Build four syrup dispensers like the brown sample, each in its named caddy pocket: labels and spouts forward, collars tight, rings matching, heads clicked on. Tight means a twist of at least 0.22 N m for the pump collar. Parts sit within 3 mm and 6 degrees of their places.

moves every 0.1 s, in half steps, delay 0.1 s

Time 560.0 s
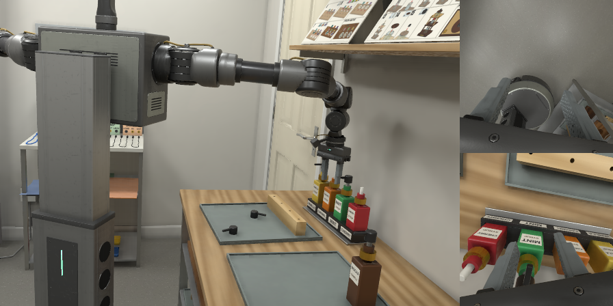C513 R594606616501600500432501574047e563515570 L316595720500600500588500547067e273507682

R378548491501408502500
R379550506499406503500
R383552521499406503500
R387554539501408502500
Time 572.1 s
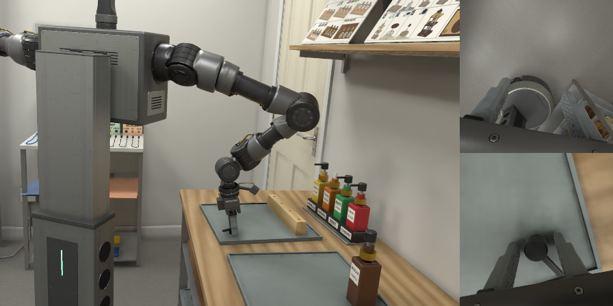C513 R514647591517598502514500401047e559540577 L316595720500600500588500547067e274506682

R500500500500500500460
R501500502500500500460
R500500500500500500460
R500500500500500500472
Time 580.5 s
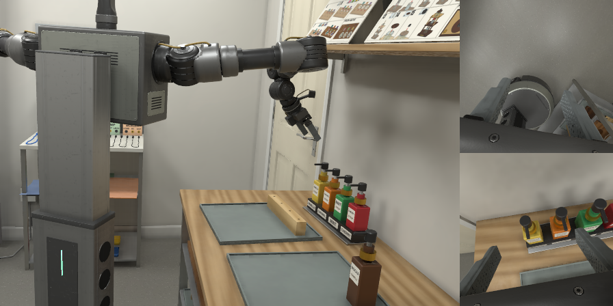C513 R584572651562577517526500403100e562498588 L316595720500600500588500547067e273507682

hold
hold
hold
hold
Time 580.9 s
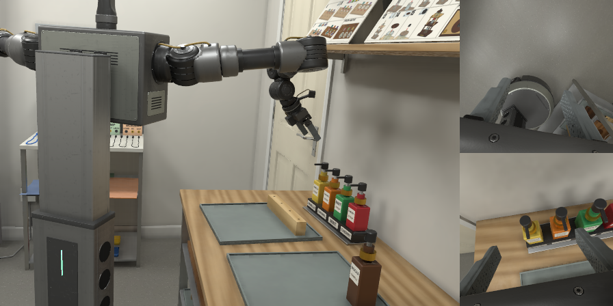C513 R583572651562577517526500403100e562498588 L316595720500600500588500547067e273507682

done
